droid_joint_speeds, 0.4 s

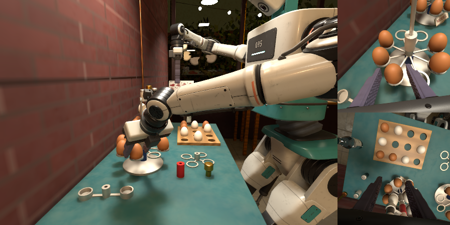R joints 115 55 -98 102 -74 99 -132, 441 -280 308, 0 0 -100, 0 100 0, 56. L joints 67 49 -86 84 -78 36 -37, 595 151 93, 38 -60 -71, -84 -54 0, 59. Torso joints 293. Base. Camera 483 698 339, 1 -98 -21, -100 0 -1

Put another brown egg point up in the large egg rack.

[-0.08, -0.02, -0.05, -0.09, 0.07, 0.01, 0.31, 0.56, 0.21, 0.11, 0.06, 0.16, -0.01, 0.21, 0.17, 0.54, 0.000, 0.000, 0.000, 0.000]
